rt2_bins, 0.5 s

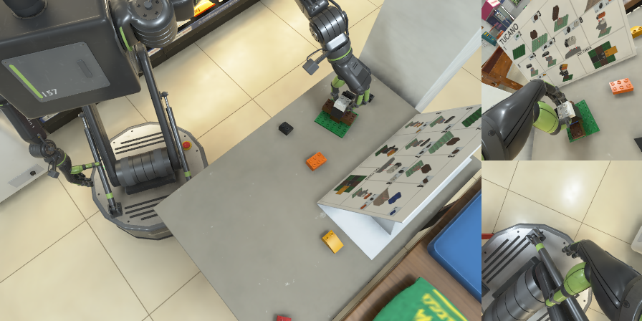R 8 -187 380, 2 78 -63, 27 -61 -74, 96, tips 15 -12 123, 21 106 124, 4 106 125, -13 107 122, -28 104 102. L 237 644 851, 1 0 -100, -78 -63 -1, 26, tips 15 -24 124, 24 -65 126, 6 -66 125, -10 -42 56, -22 -42 51. Base. Camera 650 245 1624, -39 10 -92, 29 96 -2

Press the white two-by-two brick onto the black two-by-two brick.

0 128 128 128 128 128 128 0 128 128 128 128 128 128 128 128 128 128 128 128 128 128 128 126 127 120 128 128 128 225 129 128 128 128 128 128 128 129 127 128 128 128 128 128 128 128 128 128
